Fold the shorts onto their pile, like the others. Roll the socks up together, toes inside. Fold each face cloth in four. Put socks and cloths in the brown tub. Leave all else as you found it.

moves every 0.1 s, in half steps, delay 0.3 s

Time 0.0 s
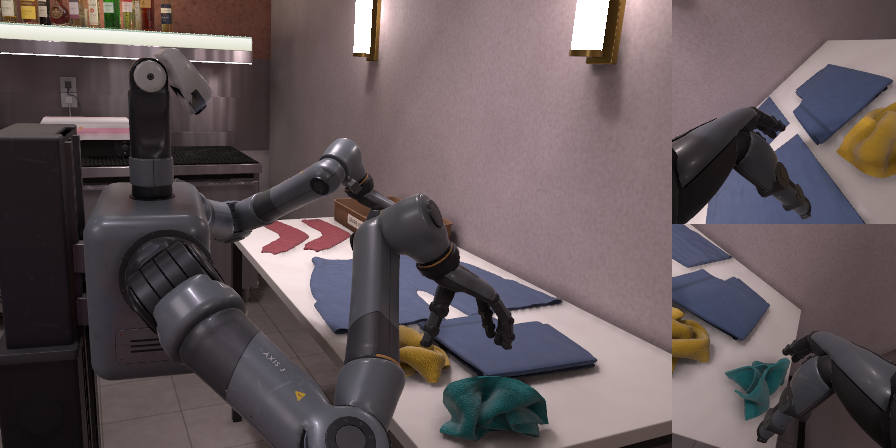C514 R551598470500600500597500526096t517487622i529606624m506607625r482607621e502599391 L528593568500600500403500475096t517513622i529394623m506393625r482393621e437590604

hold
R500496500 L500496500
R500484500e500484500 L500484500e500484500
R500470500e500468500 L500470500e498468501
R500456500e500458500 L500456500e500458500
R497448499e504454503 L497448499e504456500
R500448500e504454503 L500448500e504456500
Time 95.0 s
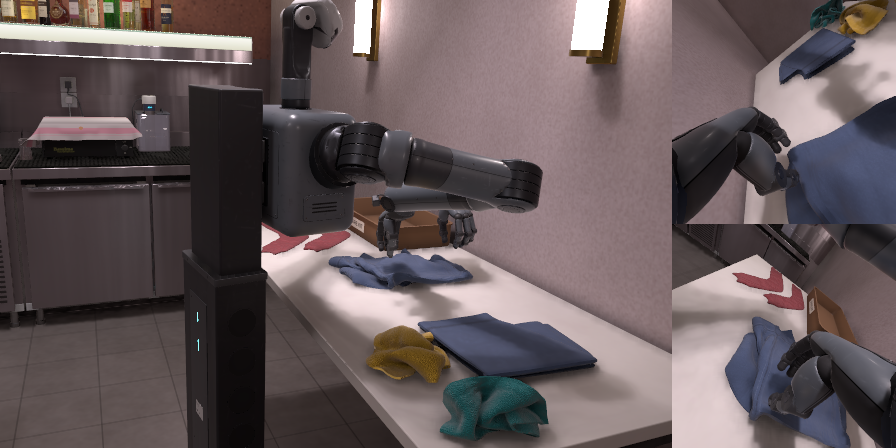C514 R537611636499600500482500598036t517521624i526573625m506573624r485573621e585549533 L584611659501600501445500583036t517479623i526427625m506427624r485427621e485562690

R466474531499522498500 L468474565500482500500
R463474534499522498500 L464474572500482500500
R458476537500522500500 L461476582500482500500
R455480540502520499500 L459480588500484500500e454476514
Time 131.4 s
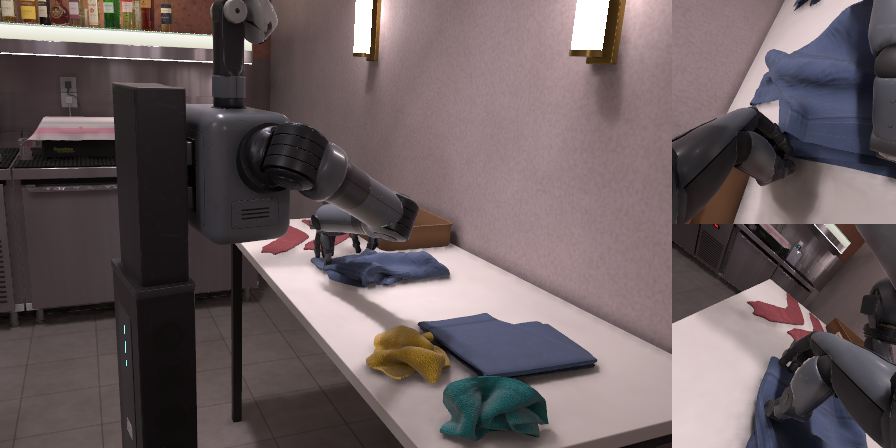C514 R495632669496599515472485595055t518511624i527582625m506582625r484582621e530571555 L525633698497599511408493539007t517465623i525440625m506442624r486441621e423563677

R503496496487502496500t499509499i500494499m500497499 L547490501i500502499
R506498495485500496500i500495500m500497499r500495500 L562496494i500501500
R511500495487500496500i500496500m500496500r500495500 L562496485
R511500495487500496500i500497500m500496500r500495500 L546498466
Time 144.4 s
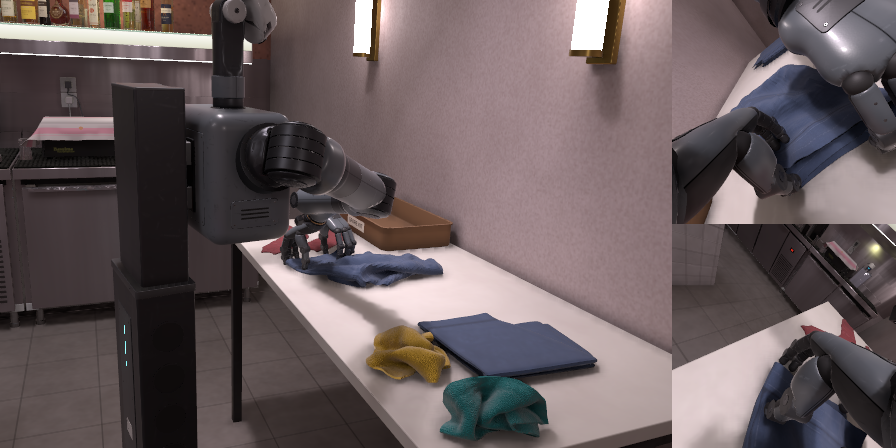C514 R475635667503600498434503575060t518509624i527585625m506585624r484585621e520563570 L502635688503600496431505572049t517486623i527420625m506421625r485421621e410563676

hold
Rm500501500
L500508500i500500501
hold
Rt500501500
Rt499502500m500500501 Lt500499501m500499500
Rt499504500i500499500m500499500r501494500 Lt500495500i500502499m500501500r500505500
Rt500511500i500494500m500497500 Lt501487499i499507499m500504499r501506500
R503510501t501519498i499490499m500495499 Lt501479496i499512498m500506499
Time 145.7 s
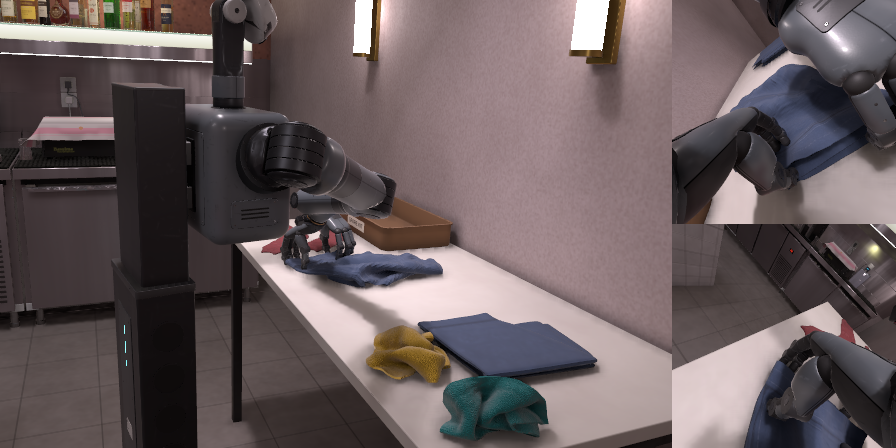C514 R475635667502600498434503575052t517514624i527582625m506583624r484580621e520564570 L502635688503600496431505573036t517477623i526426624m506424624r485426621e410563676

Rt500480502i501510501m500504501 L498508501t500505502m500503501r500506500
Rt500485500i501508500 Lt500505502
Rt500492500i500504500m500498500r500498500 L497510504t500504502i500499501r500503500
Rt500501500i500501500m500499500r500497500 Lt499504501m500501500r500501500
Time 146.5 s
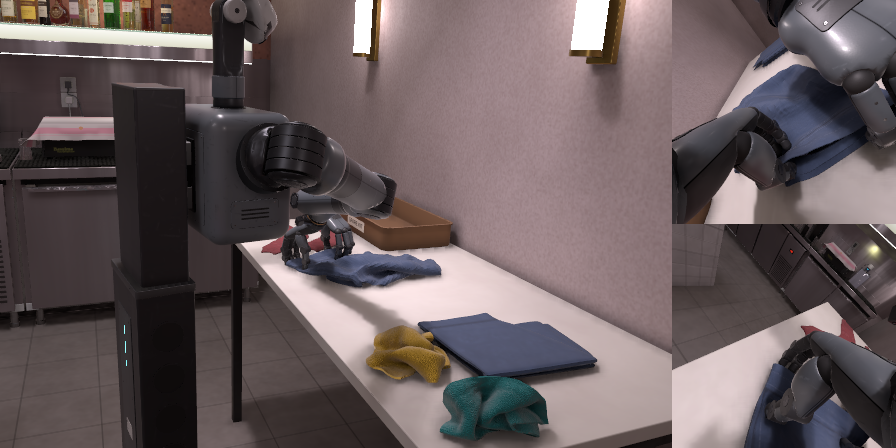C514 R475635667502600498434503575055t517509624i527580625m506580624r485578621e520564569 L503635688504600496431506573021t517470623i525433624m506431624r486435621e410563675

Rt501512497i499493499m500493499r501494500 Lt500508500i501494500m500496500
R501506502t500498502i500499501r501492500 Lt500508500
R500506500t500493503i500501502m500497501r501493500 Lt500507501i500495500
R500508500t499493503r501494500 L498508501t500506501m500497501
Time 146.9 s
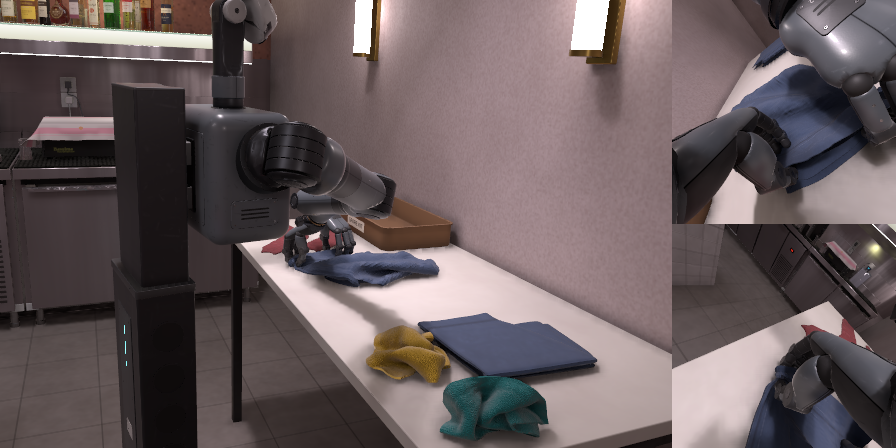C514 R475635667502600498434503575013t518539619i525563622m506572623r485574621e520564570 L502635688504600496431505572031t517476623i526429625m506428624r485427621e410563676

Rt499494502i500502501r500495500 Lt500502501i500498500m500498501r500502500
Rt500495502m500499501 L498510501t500495500i500503500m500501500r500504500
Rt500495502 Lt501489498i499506499m500503499
Rt500495502i500503501r500498499 Lt501486497i499508499m500504499
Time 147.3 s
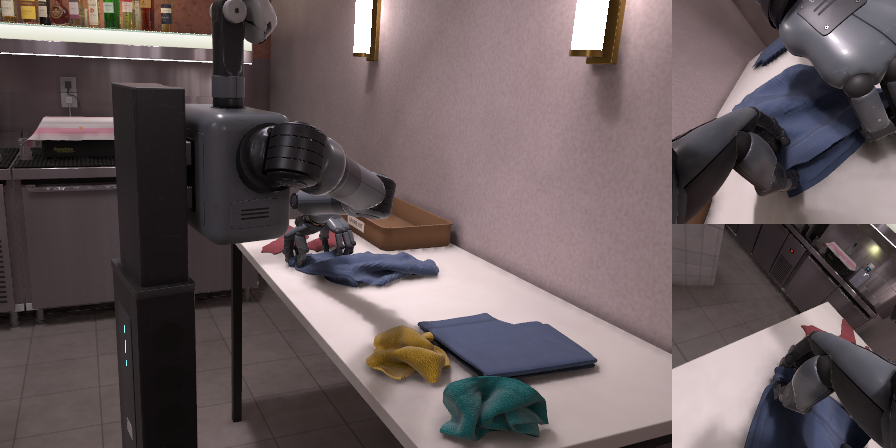C514 R475635667502600498434503575014t517535621i525562623m506568623r486565621e520564570 L502635688503600496431505572039t517481623i526425624m506426624r485427621e410563676

Rt500495501i500502501 Lt501489498r500502500
R504508498t500494501i500503501r500500499 Lt501490498i499507499m500504500r500503500
Rt500491501i501507501m500504500r499506500 Lt500495499i500505499
Rt500488501i501511501m500507500r499511500 Lt500498500i500503500r500503500
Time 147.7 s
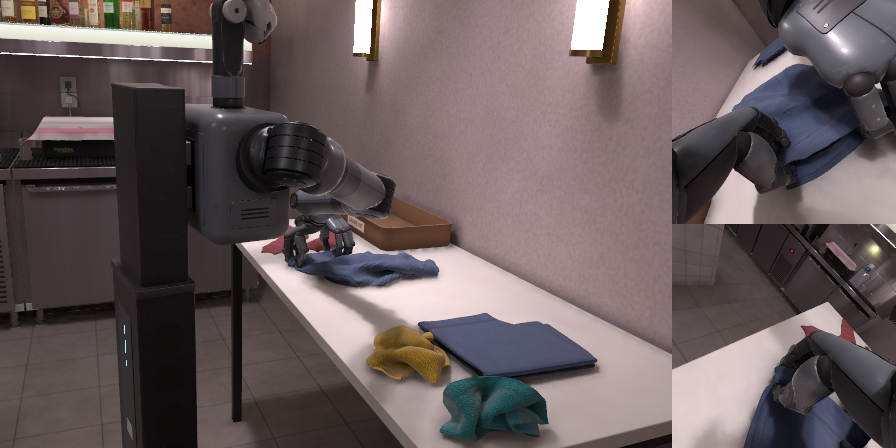C514 R475635667502600498434503575017t517533622i525563624m506567624r486563621e520564570 L502635688503600496431505572025t517471622i526430624m506428623r485430621e410563676

Rt499489501i501511501m500508501r499511500 Lt500502501i500500501r500503500
Rt499489501i501511501m500507501r499509500 L499510503t500504502i500499501m500501501
Rt499491501i501511501 Lr500502500
Rt500493500i501510500m500504500r500502500 Lt500503501m500501501r500502500
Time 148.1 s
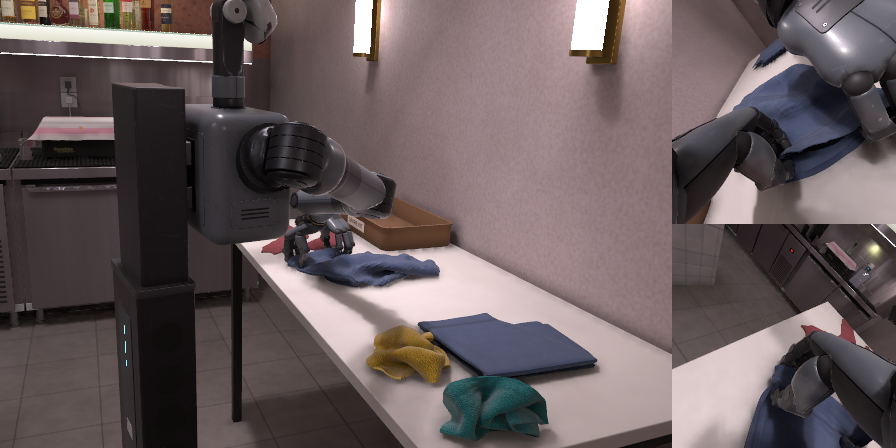C514 R475635667502600498434503575029t517525623i525568624m506572624r485570621e520564570 L503635688503600496431505573018t517467621i525434623m506431623r486433621e410563675

Rt500495500i501509500m500504500 Lr500502500
R501508502 Lt499503501
Rt500498500i501506501m500503501
Rt500501500i500502501m500501501r500497500 L497510504t499503501i500498501
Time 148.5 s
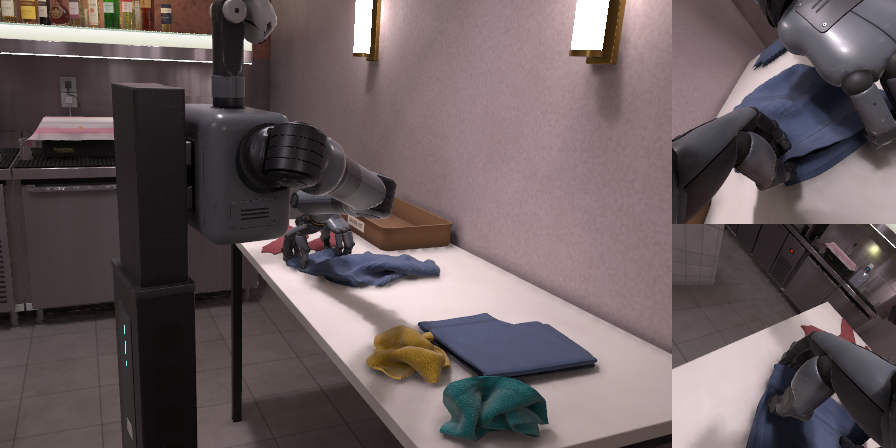C514 R476635667502600498434503575042t516517624i526574624m506576624r485576621e520564569 L503635688504600496431506573020t517469623i525434624m506431624r486435621e410563675

Rt501511499i500495500m500498500 Lt500504501i500497501r500497500
Rt502524496i499488499m500494499r500497500 Lt500506501i500497501m500499501r499494500
Rt503534490i499481496m500490497r500498500 Li500497500m500499500
R502510499t503529490i498481496m500489498r500497500 L498510501t500506500i500496500m500499500
Rt501514496i499489498r501494500 L498510501t500506500
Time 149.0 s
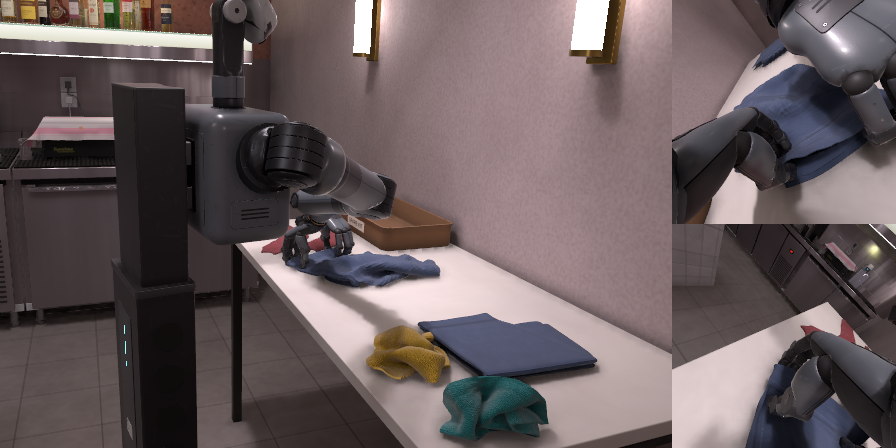C514 R475635667502600498434502575044t517517623i526578624m506577624r485574621e520564569 L503635688504600496431505573022t517471623i525434624m506431624r486436621e410563675

Rt500499502i500498501m500496501r501493500 Lt500506500i500496500
R500506500t500495503i500500501r501493500 L498508501i500497501
R500508500t500494503i500501501m500498501r501494500 Lt499504501
Rt500494503i500502501 Lt500498500i500501500r500504500
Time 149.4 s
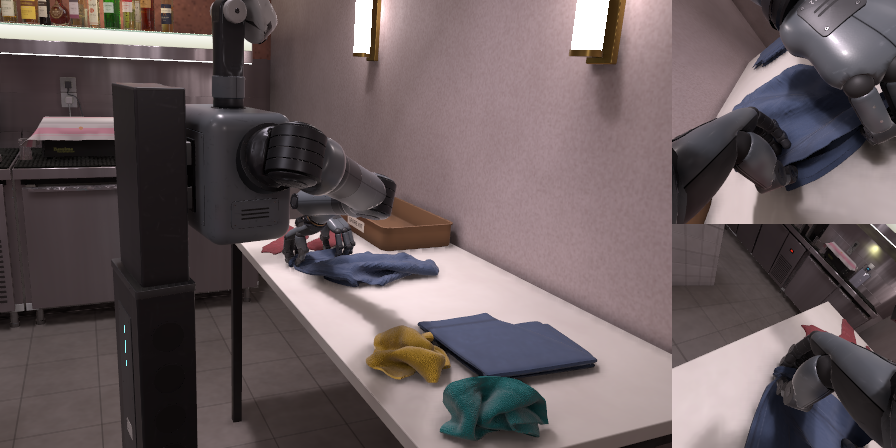C514 R475635667502600498434503575004t518544617i525562622m506568622r485570621e520564569 L503635688503600496431505573027t517474623i526431624m506430624r485431621e410563676

Rt500494502i500503501r500497500 L498510501t500492499i500504499m500502500
R502510499t500494502i500503501 Lt501487498i500506499m500503500
Rt500493502i500503501m500500501r500499500 Lt502481495i499510498m500505499
Rt500490502i501506501m500503501r500504500 Lt502480494i499512497m500507498r500502500
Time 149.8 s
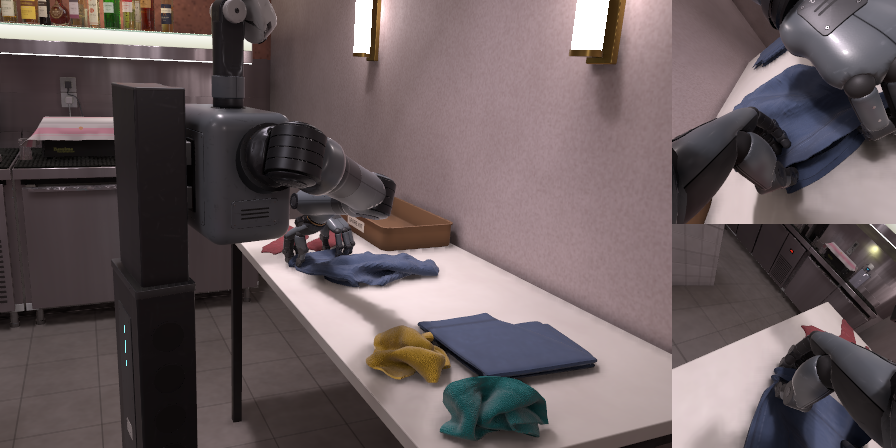C514 R475635667502600499434503575009t517538621i525562623m506566623r486563621e520564570 L502635688503600496431505572029t517476623i526430624m506430624r486432621e410563676

R502508499t499487502i501508501m500505501r499508500 Lt501487496i499508498r500503500
Rt499487502i501508501m500506501r499509500 Lt500497500i500504500m500503500r500504500
Rt500488502i501507502m500506501 Lt500502501i500501500
Rt500489501i501506501 L499508503t500504502i500500501m500501501r500503500
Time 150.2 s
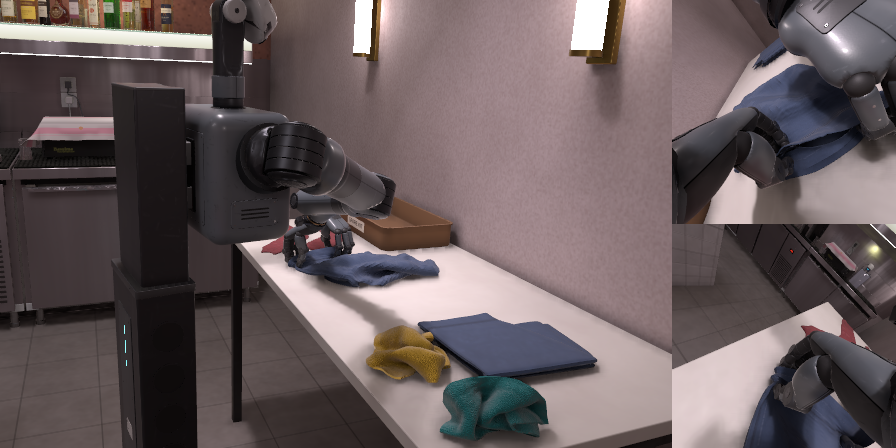C514 R475635667502600498434503575015t517534622i525564623m506566624r486564621e520564570 L502635688503600496431505573007t518460620i525438623m506435623r486435621e410563675

Rt500491501i501506501m500504500 L499510503t500504502r500503499
Rt500496501i500504501m500502501r500499500 Lt500504502i500499501
R503508501t500504500i500500501m500499500r501494500 Lt500503501m500500501r500501500
Rt501514497i500495499m500496499 Lt500505501i500497501m500499501r500497500
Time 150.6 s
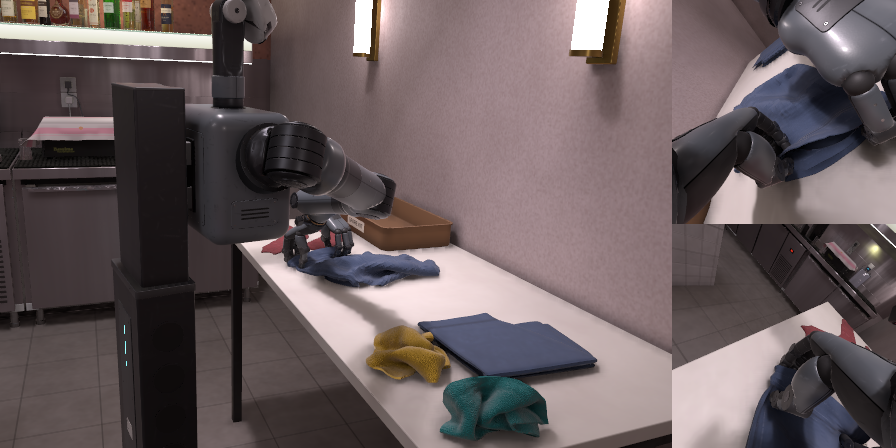C514 R475635667502600498434503575031t517523623i526569624m506571624r485572621e520564570 L503635688504600496431505573009t517463621i525439623m506436623r486439621e410563675

Rt502524494i499489497m500493498 Lt500507501i500496501m500498501r500495500
Rt502523493i499488496m500493498r500497500 Li500495501r499494500
Rt501512496i499493498m500496499 L499510503t499506501i500495501m500498501
R500506500t500501500i500499500m500498500r500497500 Lt499506501i500495501m500498501r500498500
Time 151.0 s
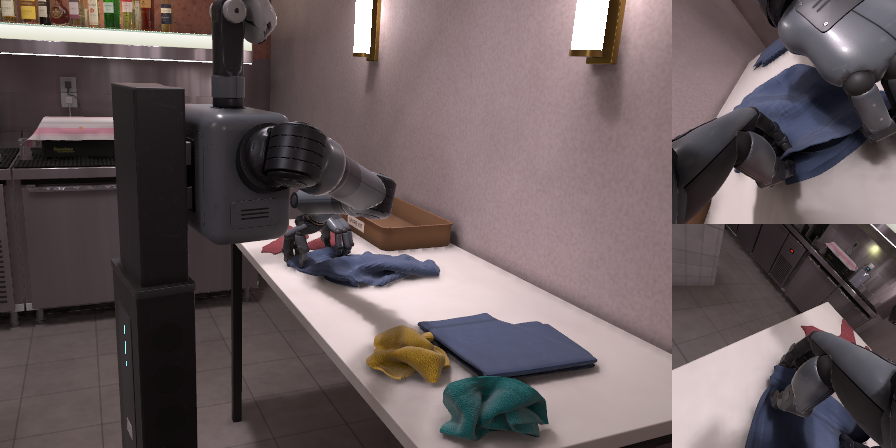C514 R475635667502600498434503575024t517528622i525568624m506570624r486567621e520564570 L503635688504600496431505573013t517467623i525438624m506436624r486438621e410563675

R500508500t500496502i500501501r500497500 L498508501m500498501
Rt500494503i500502502m500500501 Lt499505501i500495501
Rt500494503i500503502r500497500 Lt499504501m500498501
Rt500494502 Lt500503500i500498500
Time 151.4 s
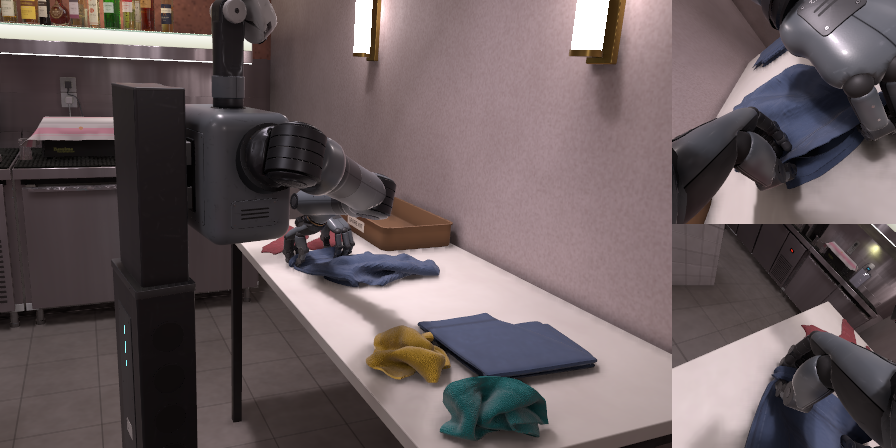C514 R475635667502600498434503575006t518540619i525560622m506565623r486565621e520564570 L502635688503600496431505573019t517470623i525436624m506435624r486434621e410563675

Rt500494502i500504501m500501501r500499500 Lt500497499i500502499m500501500r501506500
Rt500493502i500504501r500502500 Lt501490498i500506499m500502500
Rt500492502i500505501m500501501r500504500 L498510501t501484496i499509498m500504499
Rt500494502r500502499 Lt502478493i499512497m500506498
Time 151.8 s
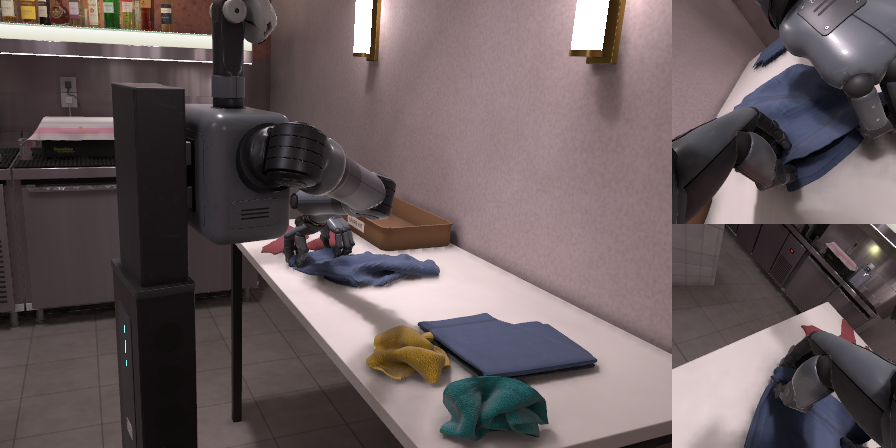C514 R475635667502600498434503575010t517536621i525561623m506565624r486562621e520564570 L502635688503600496431505572023t517473624i525434625m506434625r486434621e410563676

Rt500494502i500502501m500499501 L499510503t503476490i499514495m500508497r500502500
R503510501t500499500m500500501r500496500 Lt503482493r500502500
R503508501t500504500i500498500m500499500 Lt502486495i499510497m500506499
Rt501508498i500496499m500498499r500496500 Lt502489496i499509497m500505499r500502500
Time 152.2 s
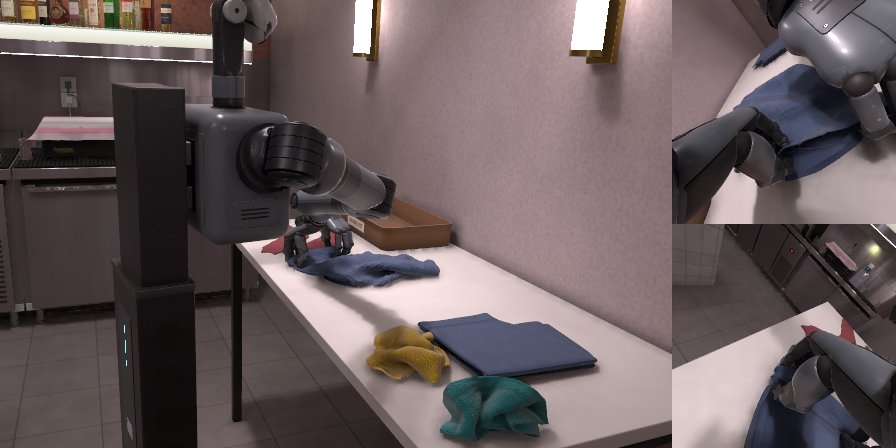C514 R475635667502600498434503575015t517534622i525563624m506566624r486565621e520564570 L502635688503600496431505573005t517460621i525440623m506437623r486439621e410563675

Rt501515495i499492497m500496498 L499510503t503485494i499512496m500506498r500502500
R502510499t502520492i499488496m500493497r500498500 Lt502486494m500506498r500502500
R500508500t503524489i499487495m500492497r500498500 Lt503479490i499516494m500508497
Rt504522489i499487495 Lt504477489i499517494m500509497
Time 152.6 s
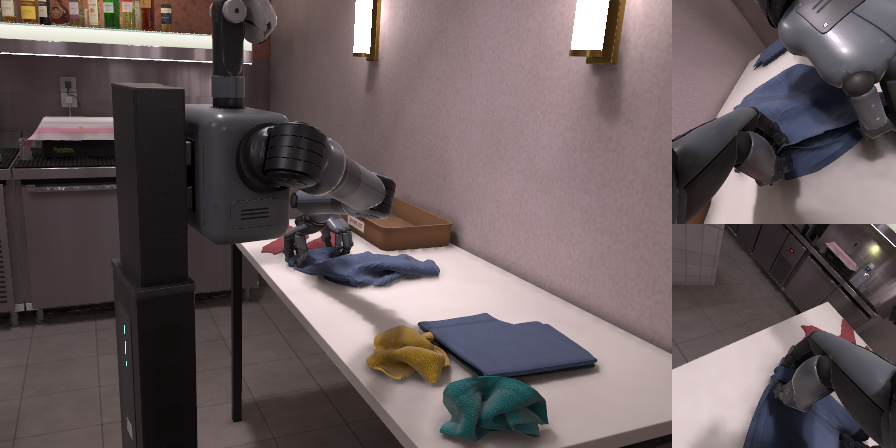C514 R475635667502600498434503575010t517537622i525561624m506564624r486561621e520564570 L503635688504600496431506573004t517459621i525440624m506438624r486441621e410563675

R500508500t504522489i499486495m500493498r500498500 L499508503r500501500
Lt504477489m500509497r500502500
Rt504522489r500498500 L499510503t504475488i499518493m500510497
R500510500i499485494m500492497r500497500 Lr500502500
Rt504523488 Li498519492m500510496r500502499
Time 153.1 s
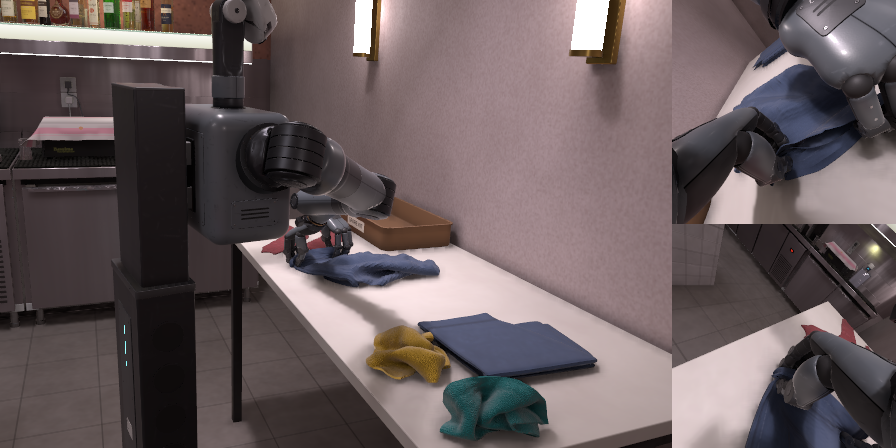C514 R476635667502600498434503575001t516543620i525559623m506561623r486559621e520564569 L503635688503600496431506573003t517459621i525441624m506439624r487443621e410563675

Ri499485494 Lt504474487m500511496
R500508500m500492497
hold
L497508504r500501500
hold
L499510503
hold
Ri499484494
Lr500501500
R502500499e504492503 L499502503
R504488498t505524488m500491497e512474505 L501488502
R504476498r500498499e516462505 L504478498
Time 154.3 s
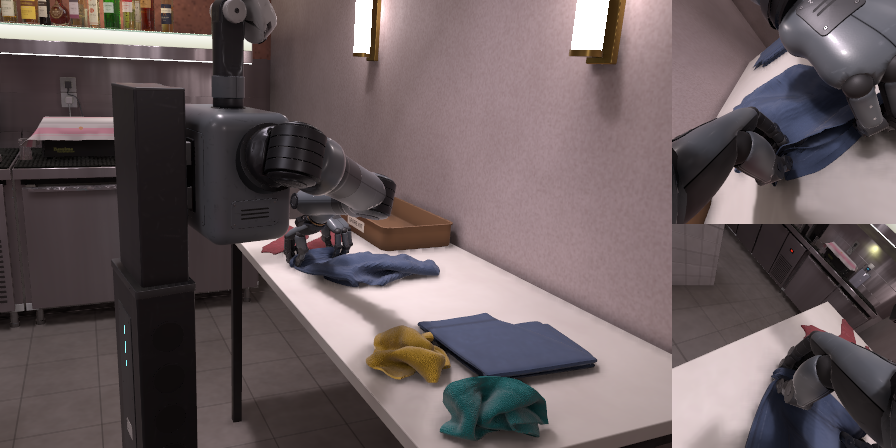C514 R475635667502600498434503575000t516543620i525558623m506561623r486558622e520564569 L502635688504600496431506573002t516459621i525441624m506440624r487445621e410563675

R503470496e518454504 L505470497
R502468495t505523489i499483493m500492497r500498499e515462504 L504466496r500501500
R503468496r500498500 L504466496
R502470499 L504470498i498519492
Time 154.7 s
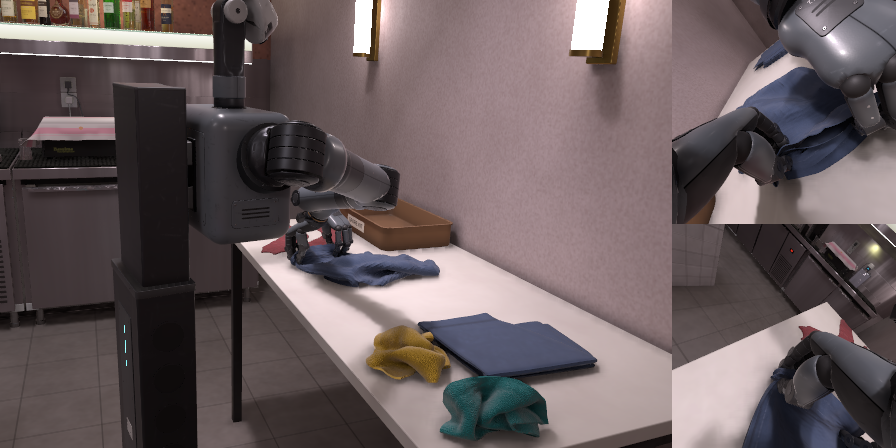C514 R476632667502600498434503575000t515544620i525558624m506559623r487557621e522559570 L503632688503600496431505572002t516459621i525441624m506440624r487445621e409562676

R504470498t506524488m500491497r500498500 L504470498
R504470496i499482493 L505468497
R502468495m500491496 L504468496t505473487
R503468496i498481492m500490496 L503470496
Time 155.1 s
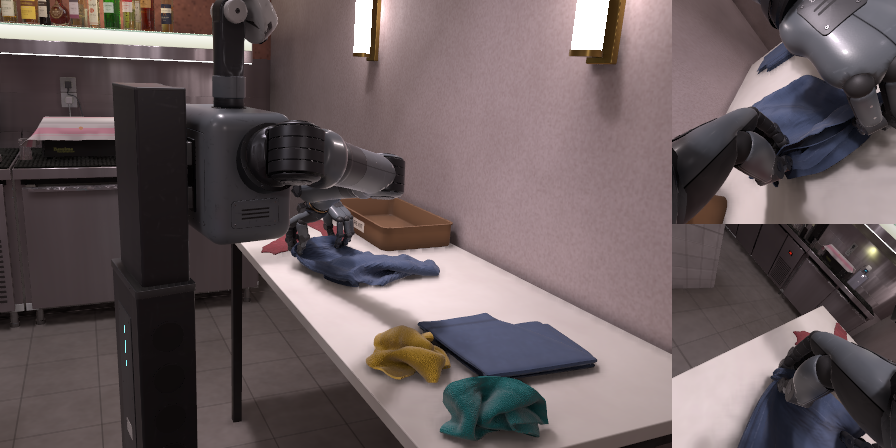C514 R477625666502600498434503575000t515545620i525559624m506559624r487556621e525553570 L504625688503600496431505572002t516459621i525441624m506440624r487445621e408559677

R503470496t506525487r500498500 L504470498m500511495
R501478497 L504478498r500502500
L501490497i498520491
hold
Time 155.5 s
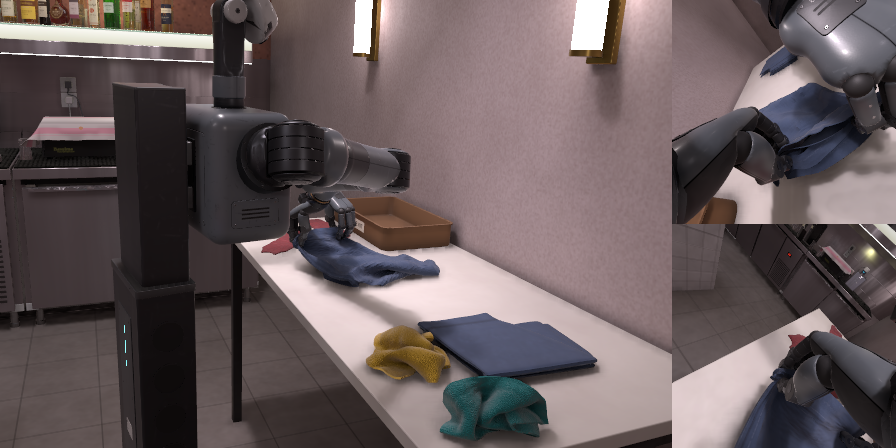C514 R477618665502600498434503575000t515544621i525558624m506559624r487555621e527550569 L504618687503600496431505572002t516459621i525441624m506440625r487445621e408556677

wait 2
R502496499 L502496499500502500500
R512478496500502500500 L515480495500504500500
R523458493500506500500e521472487 L528460488500506500500
R529450492500506500500e523468484 L535450485502506499500
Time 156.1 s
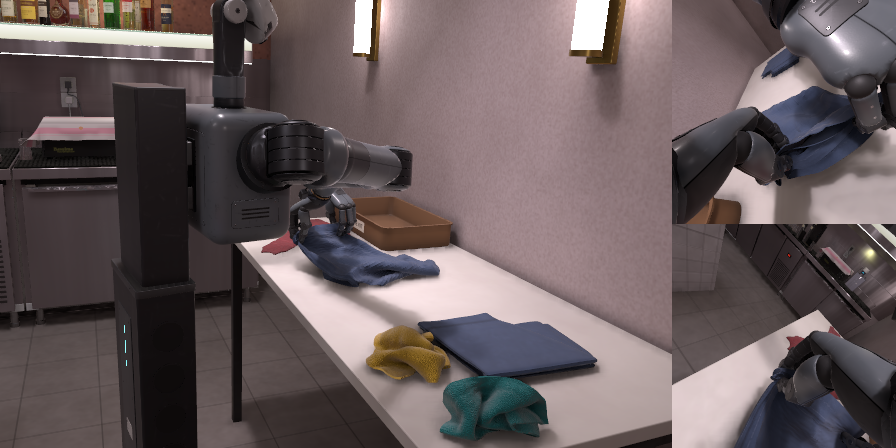C514 R478616665502600498434503575000t515544621i525558624m506559624r487554622e528549569 L505616687503600496431505572002t516459621i525441624m506440625r487447622e408555677

R531450491500506500500e521474485 L534450483502508499500
R529450490501506502500e522478482 L534450483500508500500
R529450490501506502500e521476483 L535450485500506500500
R530452489498506501500 L535452485500506500500
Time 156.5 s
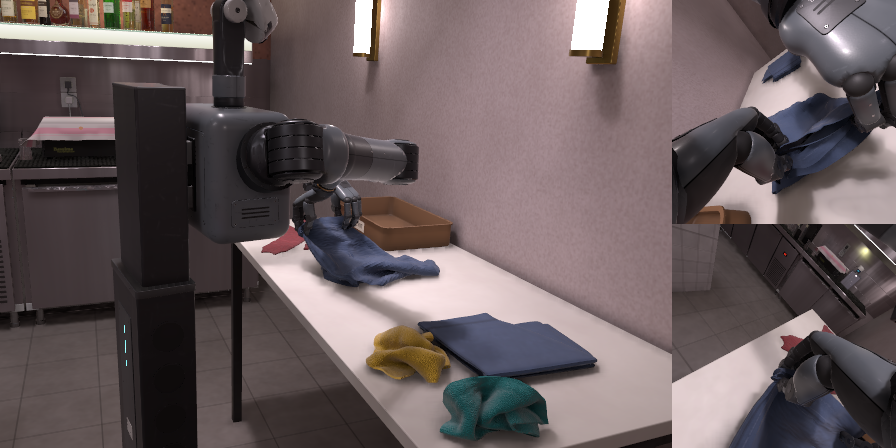C514 R482609664502600498436503577000t515544621i525558624m506559624r487554622e532544567 L510609685503600496434505575002t516459621i525441624m506440625r487447622e411554678

R530452489500506500500 L534452483502508499500
R529452487500506500500 L535452480502508499500
R531452487500506500500 L535452480500506500500
R531452487500506500500 L535454480500506500500
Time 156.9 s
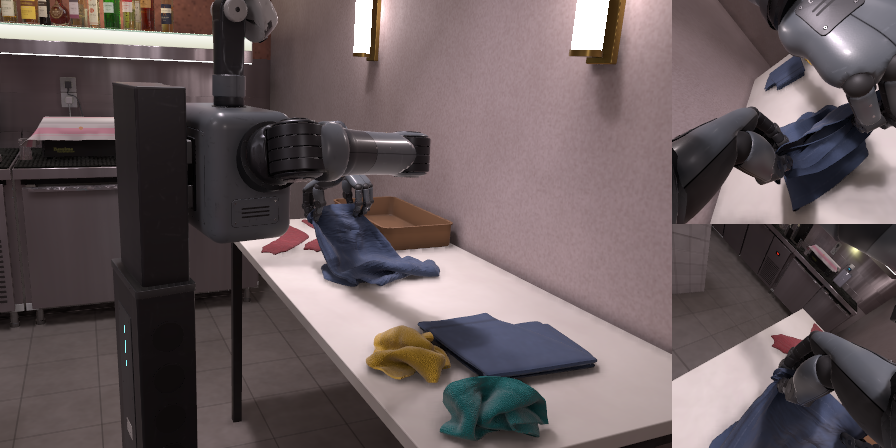C514 R487600662501600498440502580000t515545621i525558624m506559624r487554622e537539562 L516599682503600496438505578002t516459621i525441624m506440625r487447622e419553679

R531454487500506500500 L535454480500506500500
R529454486500506500500 L535452480500506500500
R530454485500506500500e513474478 L535454480500506500500
R530454485500506500500e512472476 L534454478500506500500
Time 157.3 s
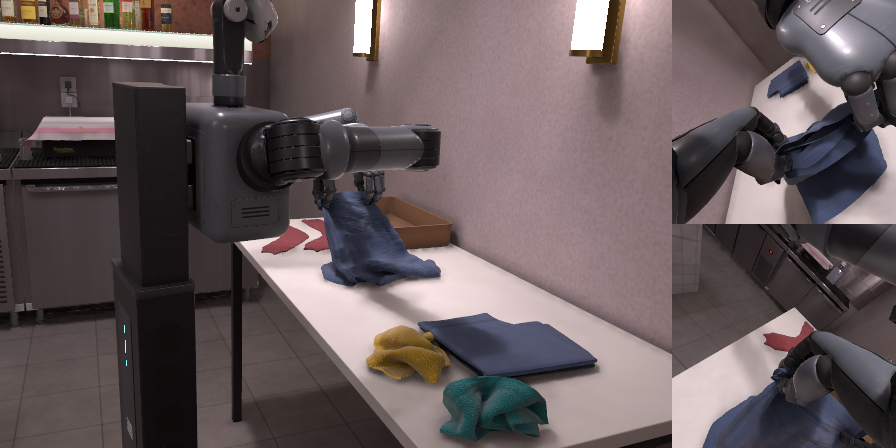C514 R495588659501600499444502583000t515545621i525558624m506559624r487554622e541535557 L525588677502600497442504582002t516459621i525441624m506440625r487447622e427551680

R532454484500506500500 L534454478500506500500e543480496
R532454484500506500500 L536454478500506500500
R532456484500506500500 L535454476500506500500
R532456484498506501500 L535456476500506500500
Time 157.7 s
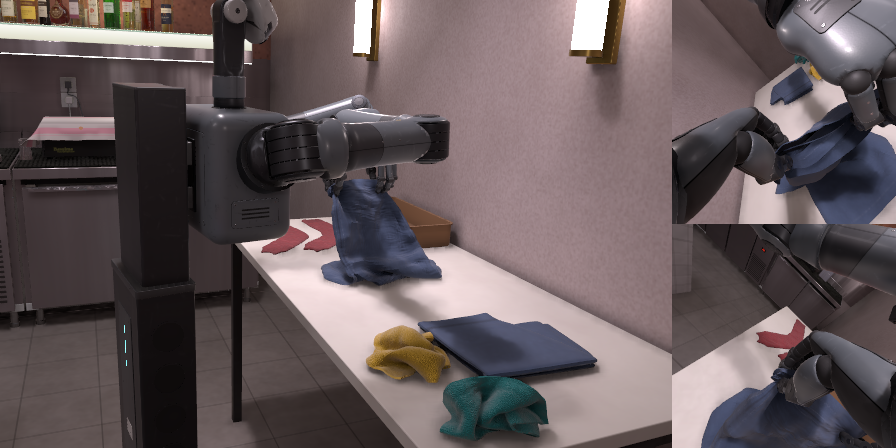C514 R502578656501600499448501585000t515545621i525558624m506559624r487554622e544530552 L532578673502600497446504584002t517459621i525441624m506440625r487447622e437550679

R534454483500506500500 L536454478501506497500
R533456481500506500500 L537456475499506498500
R532456479500506500500 L536456473500506500500
R532456479500506500500 L536456473500506500500
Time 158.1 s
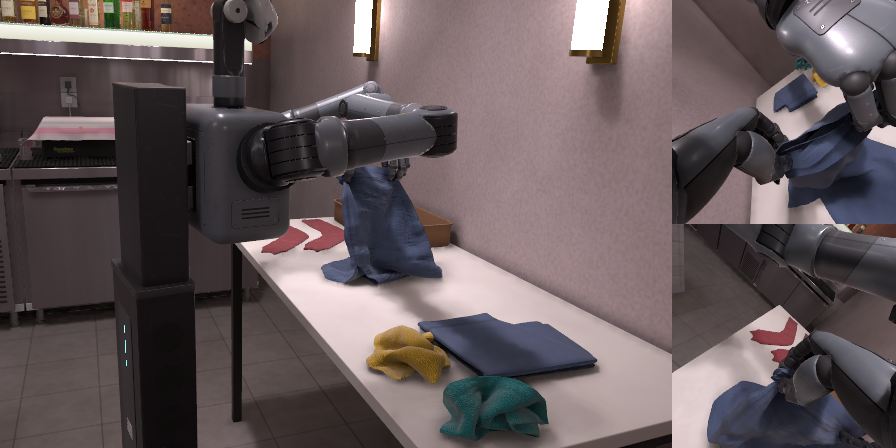C514 R509568653501600499452501588000t515545621i525558624m506559624r487554622e546525547 L540568668502600497450504587002t517459621i525441624m506440625r487447622e446545678

R532458479500506500500 L537456475500506500500
R535458480500506500500 L537456475500506500500
R533460481500506500500 L532460475502506499500
R518476487 L519474484
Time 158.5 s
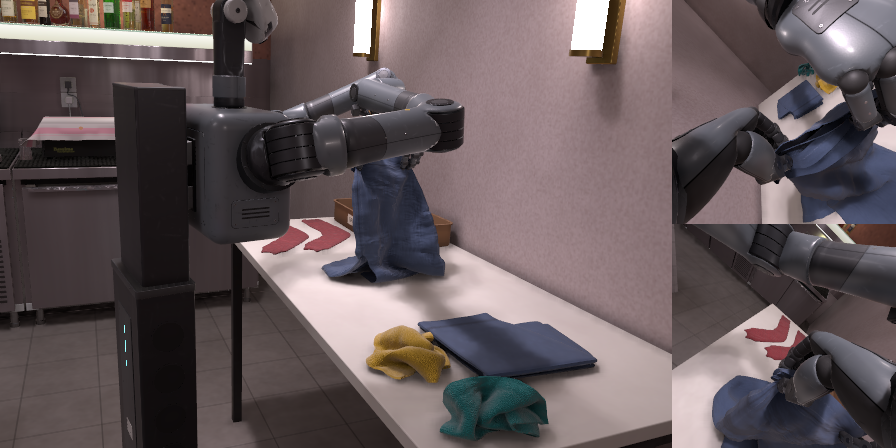C514 R516559649500600499456501590000t515545621i525558624m506559624r487554622e548522542 L548559663502600496454504589002t517459621i525441624m506440625r487447622e457541674

R504492496
L498500501
R496500502500500500500
hold
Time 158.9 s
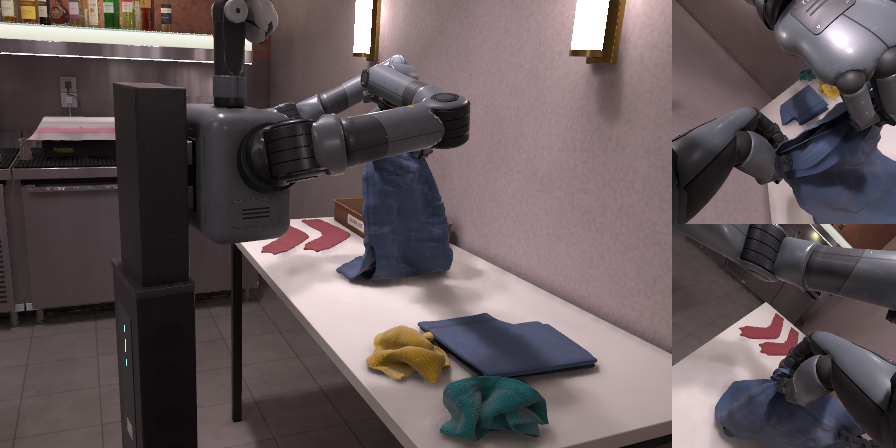C514 R523551645500600500459500591000t515545621i525558624m506559624r487554622e549520537 L555551658502600497457503590002t517459621i525441624m506440625r487447622e465535669

hold
R501498497
hold
L498498501
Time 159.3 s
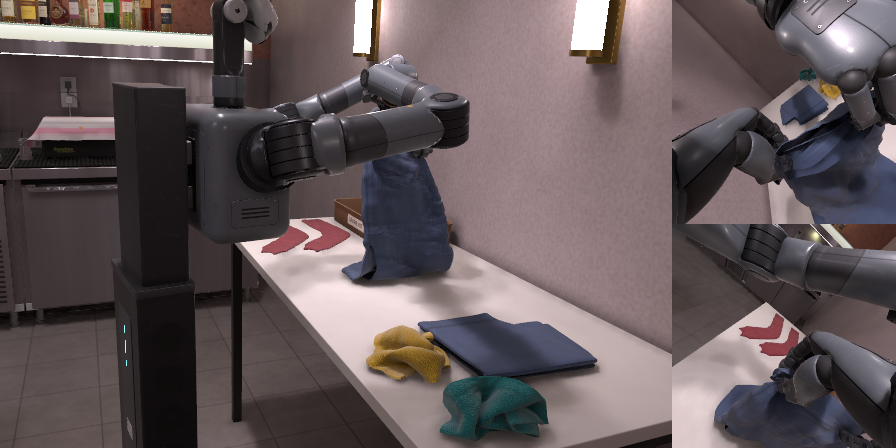C514 R522551645500600500459501591000t515545621i525558624m506559624r487554622e549520537 L554551658502600497457503590002t517459621i525441624m506440625r487447622e465535670

R498492501e499488498 L498492501e500488500
R500482500e499476498 L500480500e500476500
R499470498e499466498 L499468498e502468499
R499460498e500462500 L498458496e502462499
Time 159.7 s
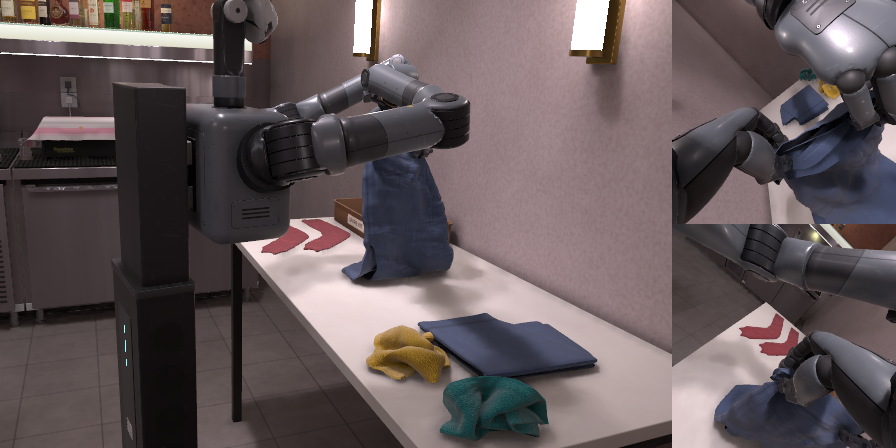C514 R523551645500600500459500591000t515545621i525558624m506559624r487554622e549520537 L555551658502600497457503590002t517459621i525441624m506440625r487447622e465535670

R499448498e500456500 L499448498e504454498
R500444500e498452501 L499444498e504448498
R500454500e498458501 L499454498e504456498
R499464498e500466500 L500462500e502464499
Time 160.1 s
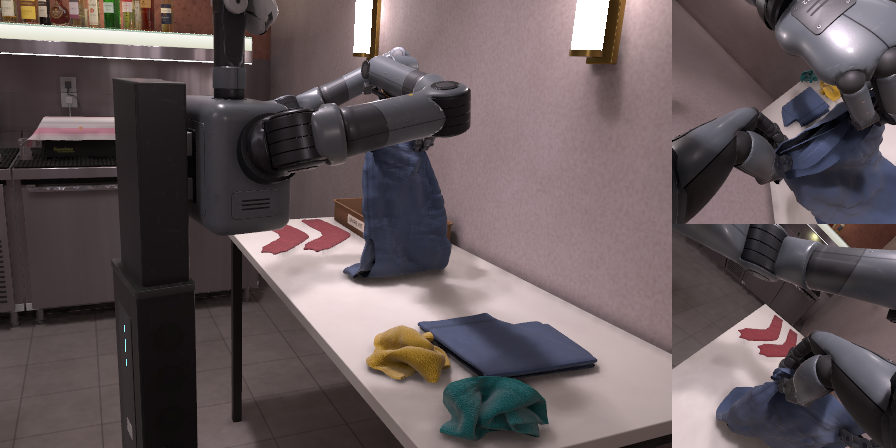C514 R523545645500600500459500591000t515545621i525558624m506559624r487554622e549513537 L555545658502600497457503590002t517459621i525441624m506440625r487447622e465529670

R499466498e502466499 L500466500e502466499
R500462500e502460499 L500462500e500460500
R498454501e500456500 L499454498e500454500
R497454499e500456500 L497452499e502454499
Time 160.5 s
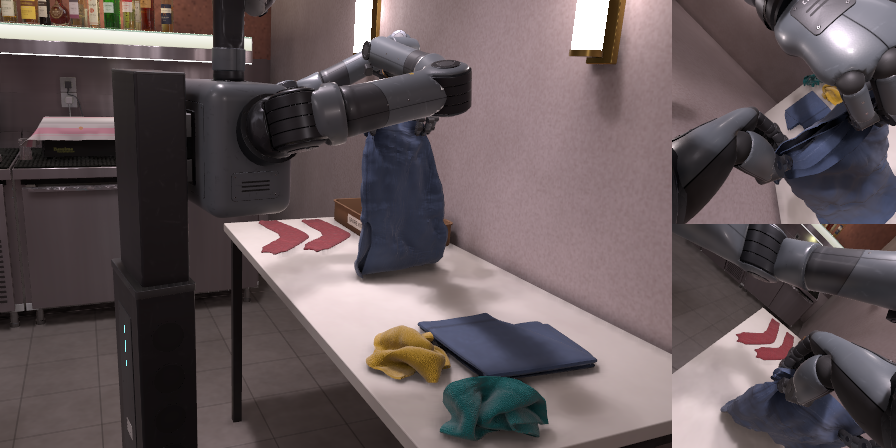C514 R523535645500600500459500591000t515545621i525558624m506559624r487554622e549504537 L555535658502600497457503590002t517459621i525441624m506440625r487447622e466520669

R499456498e500456500 L497454499e502456499
R499458498e499458498 L499458498e500458500
R500462500e500462500 L499462498e502462499
R500462500e500462500 L500460500e502460499
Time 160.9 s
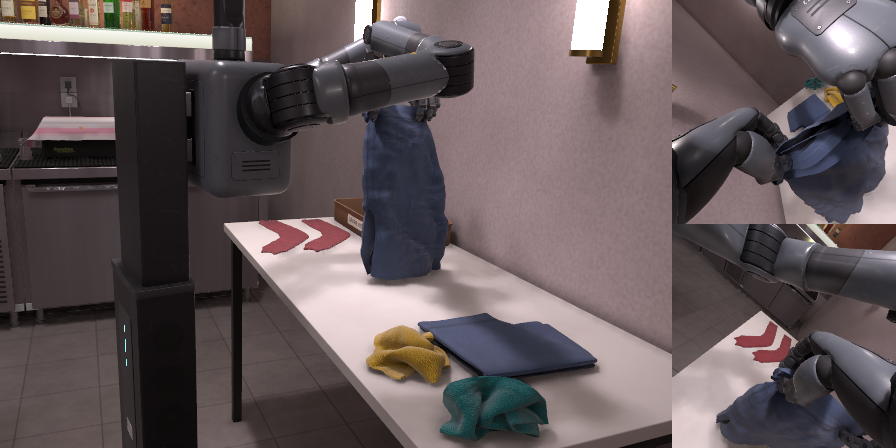C514 R523526645500600500459500591000t515545621i525558624m506559624r487554622e549495537 L555525658502600497457503590002t517459621i525441624m506440625r487447622e466510669

R499462498e500462500 L500462500e502460499
R499464498e502464499 L499464498e502464499
R497460499e500460500 L497460499e500462500
R497460499e500460500 L499458498e500460500
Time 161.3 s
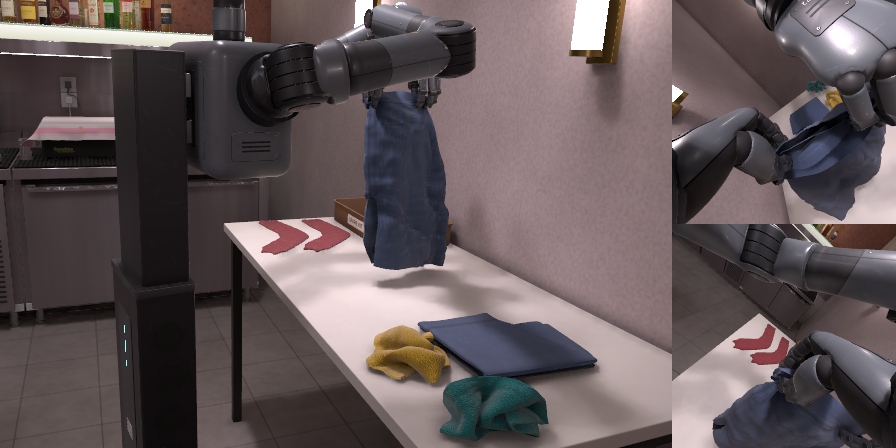C514 R523517645500600500459500591000t515545621i525558624m506559624r487554622e549486537 L555517658502600497457503590002t517459621i525441624m506440625r487447622e465502669

R499466498e502464499 L499466498e500462500
R500478500e502472499 L499478498e498472501
Re500484500
hold
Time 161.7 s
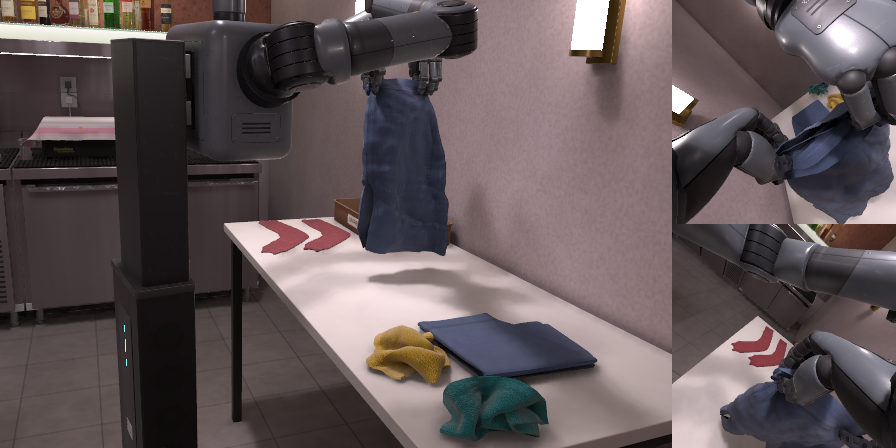C514 R522509645500600500459500591000t515545621i525558624m506559624r487554622e549478537 L555509658502600497457503590002t517459621i525441624m506440625r487447622e465494669

hold
hold
hold
hold
